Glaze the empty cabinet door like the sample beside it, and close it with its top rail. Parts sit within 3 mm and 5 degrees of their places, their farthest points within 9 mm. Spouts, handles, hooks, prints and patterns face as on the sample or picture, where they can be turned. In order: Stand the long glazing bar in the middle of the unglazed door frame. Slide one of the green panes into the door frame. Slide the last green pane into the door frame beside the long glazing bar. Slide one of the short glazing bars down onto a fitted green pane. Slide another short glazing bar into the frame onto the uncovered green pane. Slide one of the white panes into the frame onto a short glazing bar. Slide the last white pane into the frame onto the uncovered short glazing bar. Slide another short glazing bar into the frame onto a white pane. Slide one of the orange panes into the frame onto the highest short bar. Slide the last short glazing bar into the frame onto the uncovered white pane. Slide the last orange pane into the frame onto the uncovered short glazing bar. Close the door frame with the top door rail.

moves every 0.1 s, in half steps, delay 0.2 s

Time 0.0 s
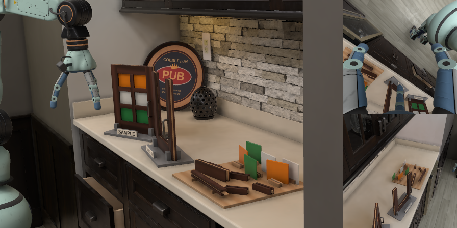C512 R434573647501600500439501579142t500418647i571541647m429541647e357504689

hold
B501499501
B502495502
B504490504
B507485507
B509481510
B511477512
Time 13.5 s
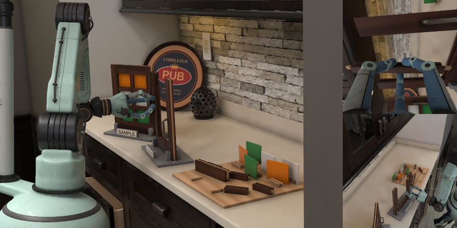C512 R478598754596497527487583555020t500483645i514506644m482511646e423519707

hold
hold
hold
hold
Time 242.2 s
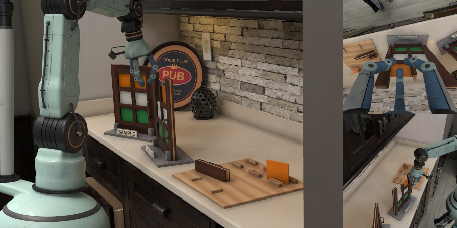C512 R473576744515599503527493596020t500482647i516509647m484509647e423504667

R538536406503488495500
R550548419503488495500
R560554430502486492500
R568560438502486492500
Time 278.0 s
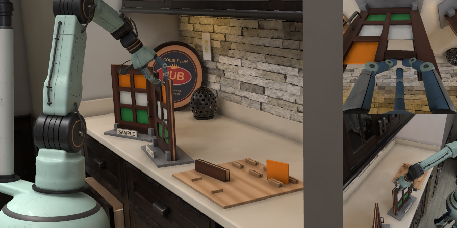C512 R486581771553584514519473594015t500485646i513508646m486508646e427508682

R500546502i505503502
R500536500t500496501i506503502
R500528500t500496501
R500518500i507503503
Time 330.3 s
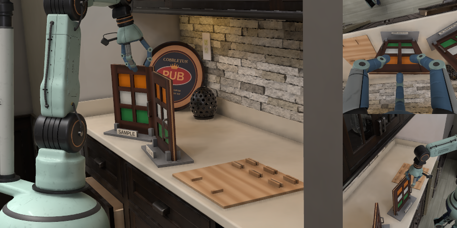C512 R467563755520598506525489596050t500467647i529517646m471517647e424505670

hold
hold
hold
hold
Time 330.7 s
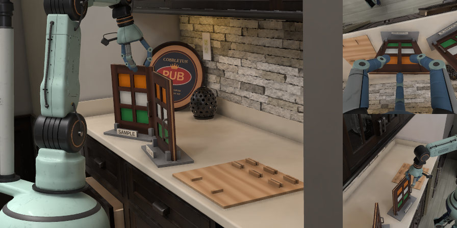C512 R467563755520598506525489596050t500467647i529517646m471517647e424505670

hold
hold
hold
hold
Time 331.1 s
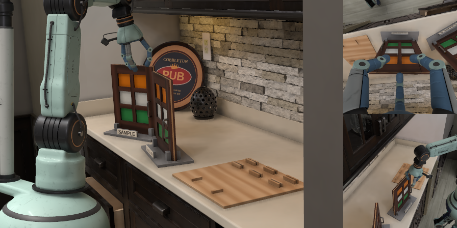C512 R467563755520598506525489596050t500467647i529517646m471517647e424505670

hold
hold
hold
hold
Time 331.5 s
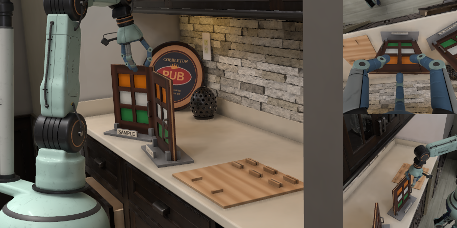C512 R467563755520598506525489596050t500467647i529517646m471517647e424505670

done
